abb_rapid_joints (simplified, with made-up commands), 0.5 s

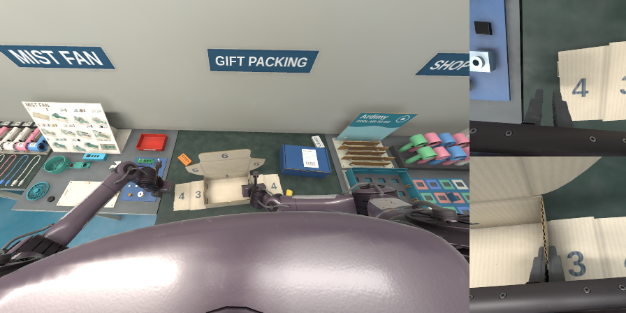R joints 25 37 -94 89 19 -51 77, 394 -118 831, 57 1 -82, 1 -100 0, 2. L joints 11 46 -35 82 -62 -40 81, 388 314 856, 2 0 -100, -16 -99 0, 14. Torso joints 945. Base. Head -6 60. Camera 120 -5 1639, 49 -5 -87, -10 -99 0
T_ROB_R: MoveAbsJ [24.6,37.0,-93.5,89.1,19.3,-50.7,77.4], v10, fine, tool0;
T_ROB_R: g_MoveTo 2.2;
T_ROB_L: MoveAbsJ [11.0,45.7,-35.5,82.0,-61.8,-40.1,80.5], v10, fine, tool0;
T_ROB_L: g_MoveTo 13.7;
Set_torso [944.7];
Set_base [0.0,0.0,0.0];
Set_head [-5.7,60.2];

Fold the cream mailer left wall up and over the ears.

T_ROB_R: MoveAbsJ [24.6,36.4,-93.9,88.0,20.0,-50.2,77.4], v10, fine, tool0;
T_ROB_R: g_MoveTo 0.0;
T_ROB_L: MoveAbsJ [12.1,44.2,-36.5,78.8,-61.2,-40.4,78.8], v30, fine, tool0;
T_ROB_L: g_MoveTo 0.0;
Set_base [0.1,0.0,0.0];
